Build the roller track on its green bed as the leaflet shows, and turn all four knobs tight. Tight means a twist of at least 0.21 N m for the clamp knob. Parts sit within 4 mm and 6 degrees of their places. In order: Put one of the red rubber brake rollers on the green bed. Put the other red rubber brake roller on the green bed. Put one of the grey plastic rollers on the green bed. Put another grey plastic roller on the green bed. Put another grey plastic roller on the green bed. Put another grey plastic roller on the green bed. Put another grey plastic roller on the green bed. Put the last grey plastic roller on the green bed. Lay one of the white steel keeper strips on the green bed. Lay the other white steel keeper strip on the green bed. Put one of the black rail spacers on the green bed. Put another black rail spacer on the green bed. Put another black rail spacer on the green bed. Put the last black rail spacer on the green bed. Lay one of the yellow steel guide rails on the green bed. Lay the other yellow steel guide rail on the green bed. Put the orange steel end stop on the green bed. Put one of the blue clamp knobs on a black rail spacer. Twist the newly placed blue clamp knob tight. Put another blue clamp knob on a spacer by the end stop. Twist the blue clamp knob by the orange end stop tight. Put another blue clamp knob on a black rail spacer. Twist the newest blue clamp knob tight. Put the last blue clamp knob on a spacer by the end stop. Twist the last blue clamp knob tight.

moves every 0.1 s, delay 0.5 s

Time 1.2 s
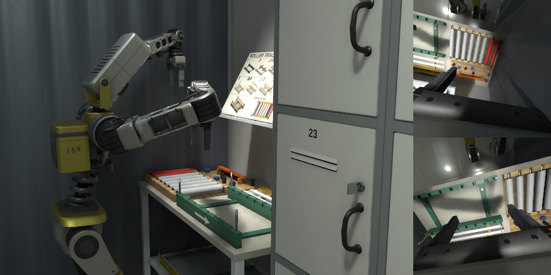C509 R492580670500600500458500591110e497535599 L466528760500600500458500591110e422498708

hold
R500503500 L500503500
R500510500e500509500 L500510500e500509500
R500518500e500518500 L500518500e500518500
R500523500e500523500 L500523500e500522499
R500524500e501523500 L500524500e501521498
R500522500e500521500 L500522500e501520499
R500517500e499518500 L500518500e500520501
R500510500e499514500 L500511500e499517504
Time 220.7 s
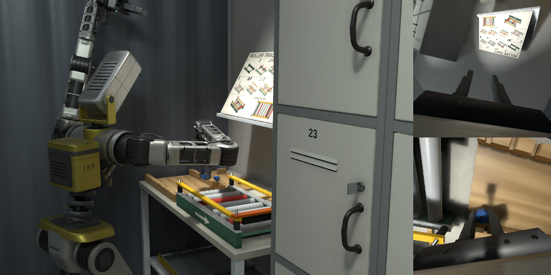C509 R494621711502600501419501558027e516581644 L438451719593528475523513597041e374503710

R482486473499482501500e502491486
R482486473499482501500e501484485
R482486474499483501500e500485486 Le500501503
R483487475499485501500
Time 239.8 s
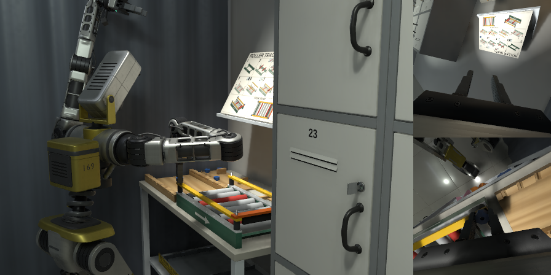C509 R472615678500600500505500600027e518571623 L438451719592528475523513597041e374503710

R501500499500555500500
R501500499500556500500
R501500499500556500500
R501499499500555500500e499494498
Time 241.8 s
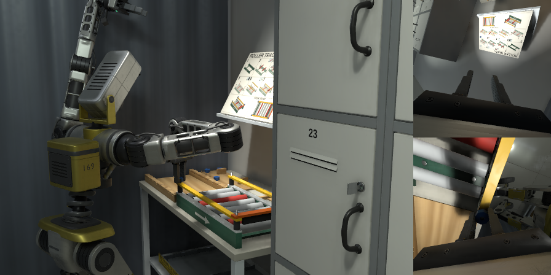C509 R472616678500600500441500419027e517563622 L438451719592528475523513597041e374503710

R500498500
hold
hold
R500498500500500500511
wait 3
R500500500500488500500
R500500500500466500500
R500501500500450500500e500502500
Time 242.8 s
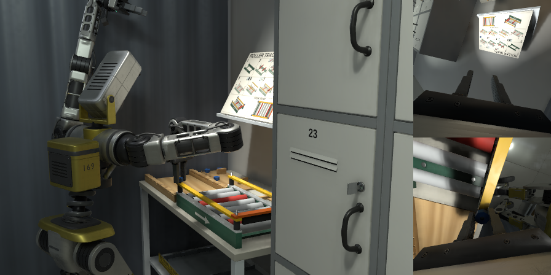C509 R472615678500600500441500419038e517563622 L438451719592528475523513597041e374503710

R500501500500445501500 Le500500500
R500500500500445500500
R500500500500445500500
R500500500500445500500
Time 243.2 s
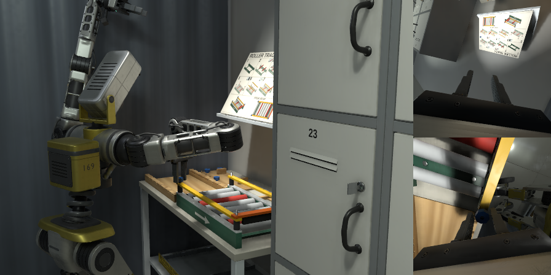C509 R472615678500600500447500415038e517563622 L438451719592528475523513597041e374503710

R500500500500445500500
R500500500500445500500e500501501
R500500500500445500500
R500500500501445500500
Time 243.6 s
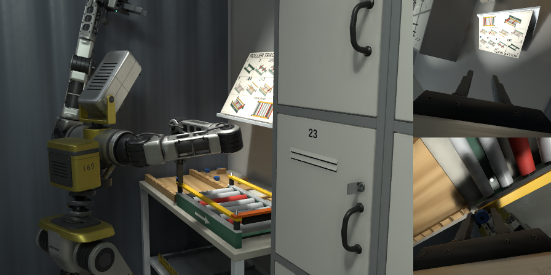C509 R473615678500600500523500403038e517565622 L438451719593528475523513597041e374503710

R500500500500445500500
R500500500500445500500
R500500500500445500500e500502500
R500500500500445500500
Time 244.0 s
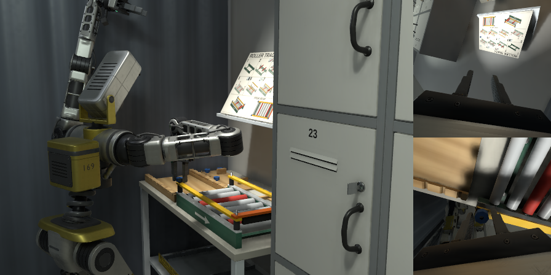C509 R473615678500600500592500461038e517567622 L438451719592528475523513597041e375503710

R500500500500445500500
R500500500500445500500
R500500500500445500500e500502500
R500500500500445500500 Le500499498
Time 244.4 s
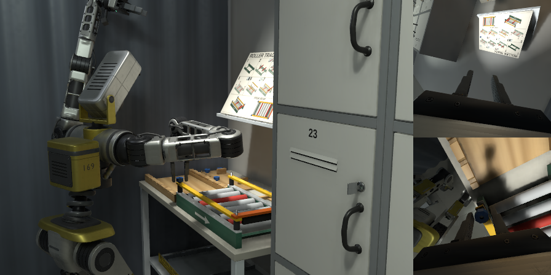C509 R472615678500600500591500542038e518569623 L438451719592528475523513597041e374503711

R500500500500445500500
R500500500500445500500
R500500500500445500500
R500500500500454500500
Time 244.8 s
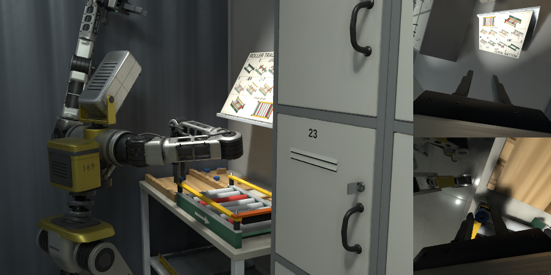C509 R473615678500600500530500595038e518570623 L438451719592528475523513597041e374503711

R500500500500469500500
R500500500500483500500
R500500500500493500500
hold
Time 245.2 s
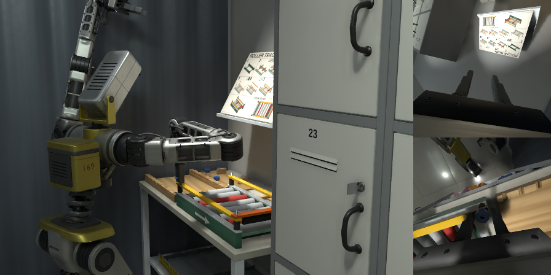C509 R472615678500600500459500591038e518572623 L438451719592528475523513597041e374503710

hold
R500500500500501500481
hold
hold
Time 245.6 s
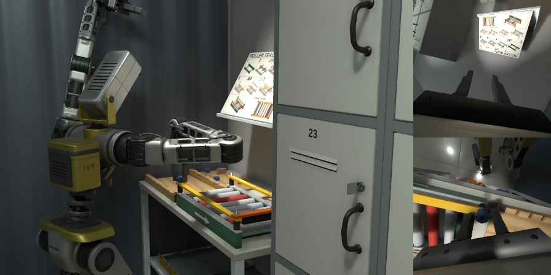C509 R473615678500600500419500559038e518573623 L438451719592528475523513597041e374503710

hold
R501500500499512500500e500495500
R501500500499534500500
R501500500500550500500
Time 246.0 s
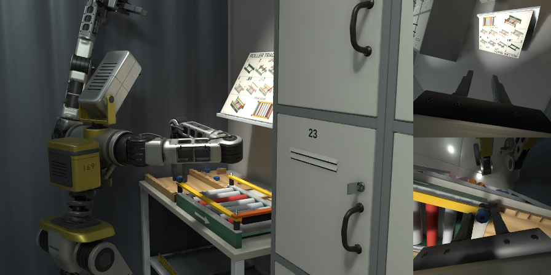C509 R472615678500600500419499559028e518573624 L438451719592528475523513597041e374503710

R501500500500555500500
R501500500500556500500
R501500500499556500500e500494499
R501500500499556500500
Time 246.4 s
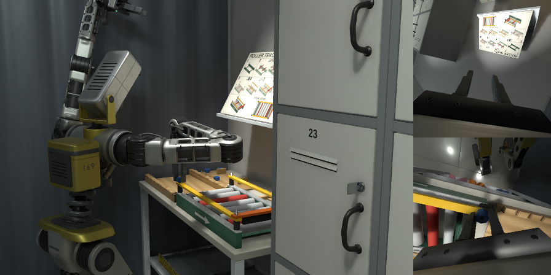C509 R472615678499600500428500570027e518572623 L438451719592528475523513597041e374503710

R501500500500556500500
R501500500500556500500
R501500500499556500500e499494499
R501500500499556500500 Le499501504
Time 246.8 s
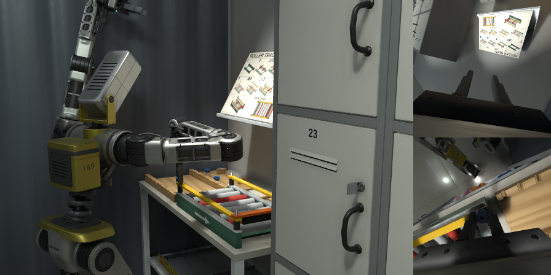C509 R472615678500600500491500600027e518572623 L438451719592528475523513597041e374503710

R501499500499556500500
R501499500500556500500
R501499500500555500500
R501499500500555500500
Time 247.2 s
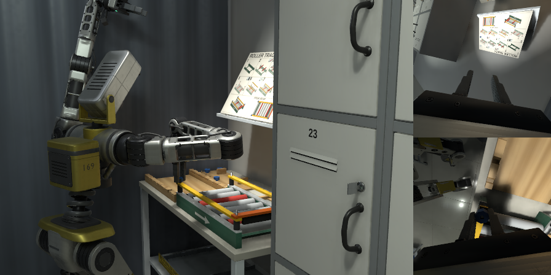C509 R472615678500600500568500573027e518570623 L438451719593528475523513597041e375503709

R501499500500556500500e499494499
R501499500500556500500
R501499500500556500500
R501499500499556500500
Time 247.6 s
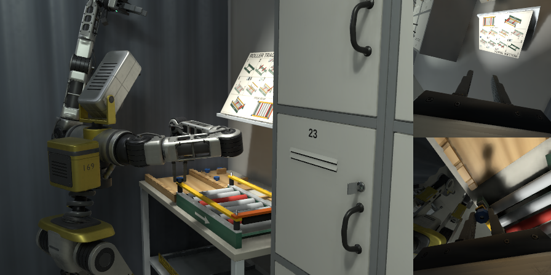C509 R472615678500600500599500489027e517567622 L438451719592528475523513597041e374503710

R501499500500556500500e499494499
R501499500500556500500 Le500501502
R501499500500556500500
R501499500500547500500
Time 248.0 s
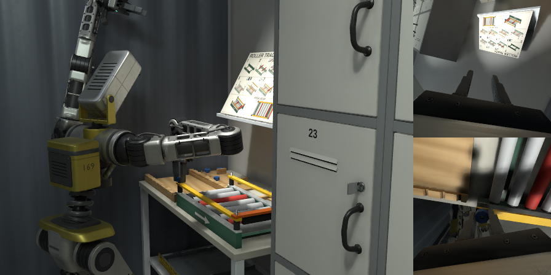C509 R472615678500600500559500419027e517566622 L438451719593528475523513597041e374503710

R501499500500532500500
R501499500500518500500
hold
R501499500500502500500
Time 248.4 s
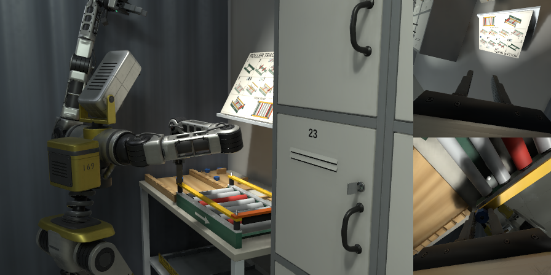C509 R472615678500600500490500401027e517564622 L438451719592528475523513597041e375503710

hold
hold
R501499500500500500511
hold
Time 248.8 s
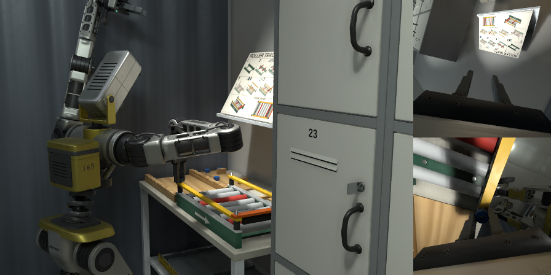C509 R472615678500600500442500418027e517564622 L438451719592528475523513597041e374503710

hold
hold
R500500500500488500500
R500500500500466500500e500499500
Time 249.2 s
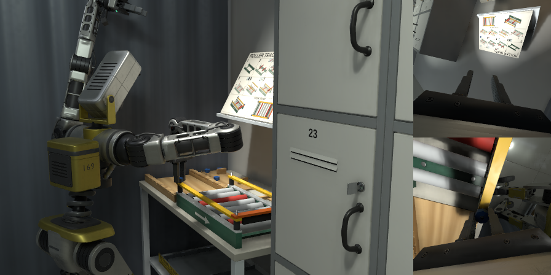C509 R472615678500600500441500419038e517564622 L438451719592528475523513597041e374503710

R500500500500450500500 Le500500500
R500500499500445500500
R500500500500445500500
R500500500500445500500
R500500500500445500500
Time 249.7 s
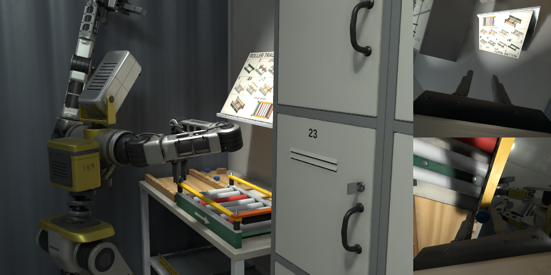C509 R473615678500600500453500412038e517563621 L438451719592528475523513597041e375503710

R500500500500445500500e500501501
R500500500500445500500
R500500500501445500500
R500500500500445500500
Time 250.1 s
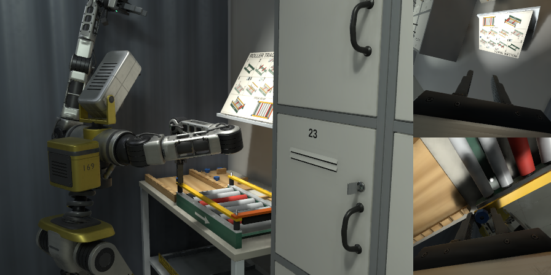C509 R473615678500600500533500406038e517566622 L438451719592528475523513597041e374503710

R500500500500445500500
R500500500500445500500e500501500
R500500500500445500500
R500500500500445500500
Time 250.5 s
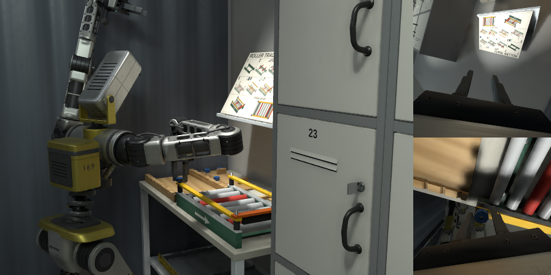C509 R473615678500600500587500451038e517566622 L438451719592528475523513597041e374503710

R500500500500445500500
R500500500500445500500
R500500500500445500500e500501501
R500500500500445500500
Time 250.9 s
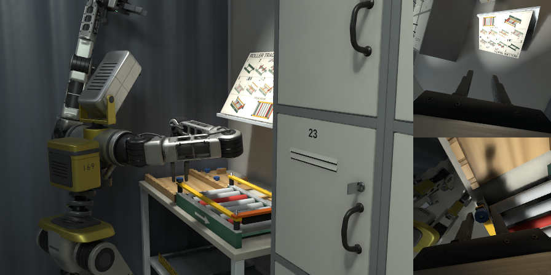C509 R473615678500600500591500542038e518568623 L438451719592528475523513597041e374503711

R500500500500445500500
R500500500500445501500
R500500500500445501500e500503500
R500500500500454500500
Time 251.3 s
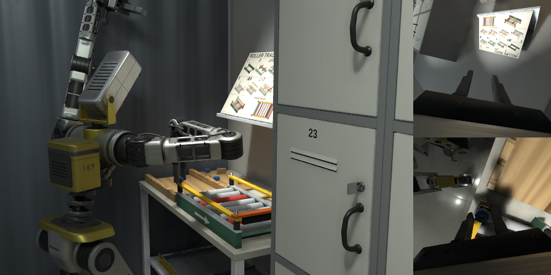C509 R473615678500600500530500595038e518570623 L438451719592528475523513597041e374503711

R500500500500469500500
R499500500500483500500
hold
R500500500
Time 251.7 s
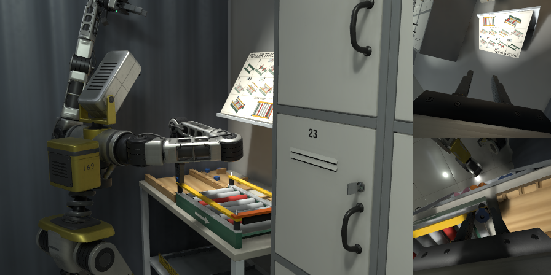C509 R472615678500600500459500591038e518572623 L438451719593528475523513597041e374503710

R500500500500500500481
hold
hold
hold
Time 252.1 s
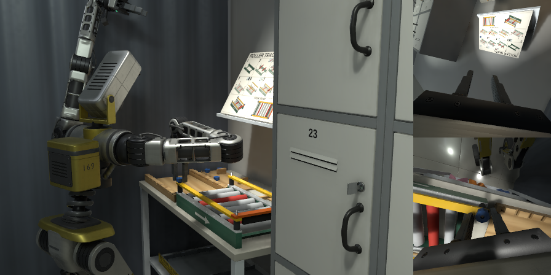C509 R472615678499600500419500559038e518573624 L438451719592528475523513597041e375503710

R500500500500503500500
R500500500500521500490
R500500500500540500500
R500500500500549500500e499495499
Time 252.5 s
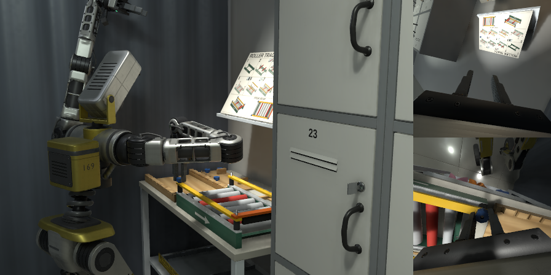C509 R472615678499600500419500559027e518573624 L438451719592528475523513597041e375503710

R500500500500550500500
R500500500500550500500
R500500500499550500500
R500500500499551500500e500494499
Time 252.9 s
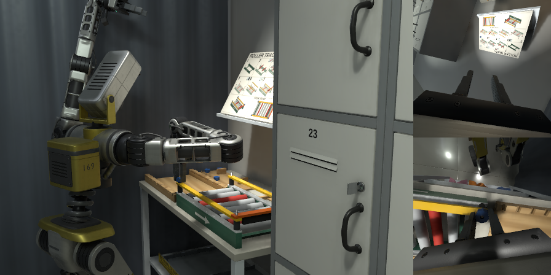C509 R472615678499600500441500581027e518573624 L438451719592528475523513597041e375503710

R500500500500551500500
R500500500499550500500
R500500500499550500500
R500500500500550500500
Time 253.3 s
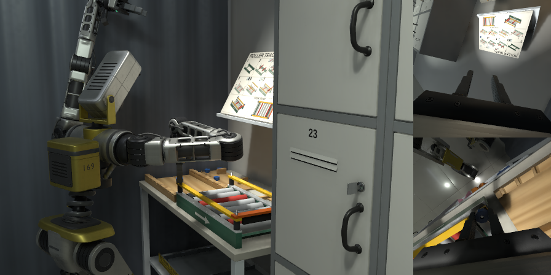C509 R472615678500600500513500599027e518571623 L438451719592528475523513597041e374503710

R500500500500550500500e500494498
R500500500500551500500
R500500500500551500500
R500500500500550500500
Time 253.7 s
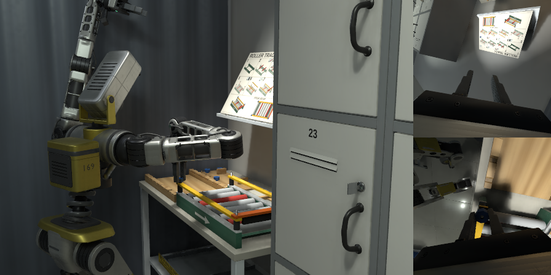C509 R472615678500600500578500563027e518569623 L438451719592528475523513597041e374503711

R500500500500550500500
R500500500500550500500e499494499
R500500500500550500500
R500500500500551500500
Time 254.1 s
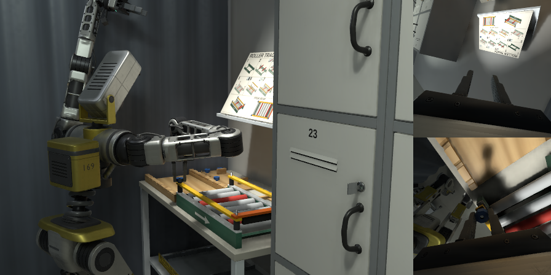C509 R472615678500600500600500501027e517568623 L438451719593528475523513597041e375503710

R500500500500551500500
R500500500500550500500
R500500500500548500500e499494499
R500500500500537500500
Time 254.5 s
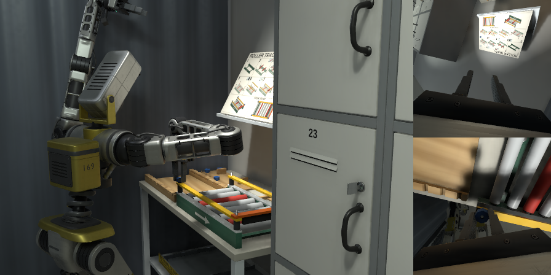C509 R472615678500600500567500425027e517566622 L438451719592528475523513597041e374503710

R500500500500523500500
R500500500500512500500
hold
hold
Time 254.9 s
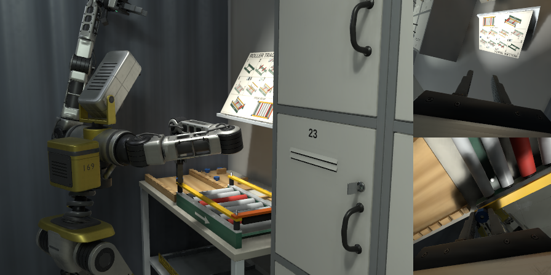C509 R472615678500600500498500400027e517564622 L438451719592528475523513597041e374503711

hold
hold
hold
hold
